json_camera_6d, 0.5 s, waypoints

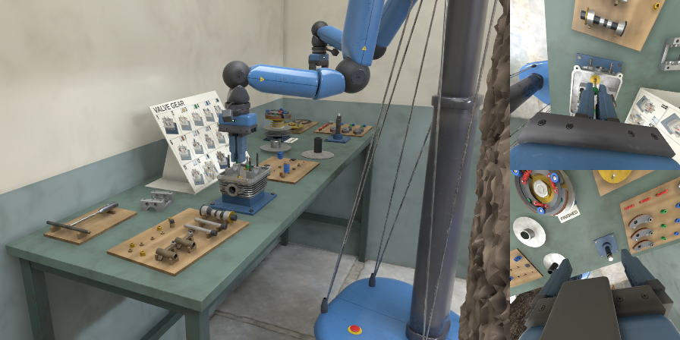R 284 -396 2008, 0 96 30, 60 -24 76, 94. L -46 -35 1237, 1 95 30, -90 -12 41, 11. Base. Camera 484, 0 -95 -30
{"right": {"position": [0.284, -0.396, 2.008], "rotation": [-0.799, -0.174, 0.575, 0.601, -0.240, 0.763], "gripper": 0.094}, "left": {"position": [-0.046, -0.035, 1.237], "rotation": [-0.430, 0.271, -0.861, -0.903, -0.122, 0.412], "gripper": 0.011}, "base": [0.000, 0.000, 0.000]}

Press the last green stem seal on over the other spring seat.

{"right": {"position": [0.284, -0.396, 2.008], "rotation": [-0.799, -0.176, 0.574, 0.601, -0.242, 0.762], "gripper": 0.094}, "left": {"position": [-0.047, -0.028, 1.239], "rotation": [-0.432, 0.261, -0.863, -0.902, -0.126, 0.413], "gripper": 0.000}, "base": [0.000, 0.000, 0.000]}
